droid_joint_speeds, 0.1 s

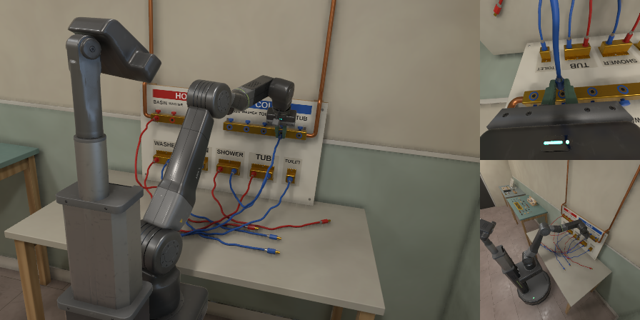R joints 17 40 41 9 70 -18, 729 -239 1140, 50 0 -87, -1 100 0, 16. Torso joints 397. Base. Camera -701 -380 1531, 92 19 -34, 23 -97 6

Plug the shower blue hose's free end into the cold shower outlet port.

[0.00, 0.00, 0.00, 0.00, 0.00, 0.00, 1.00, 0.000, 0.000, 0.000, 0.00]
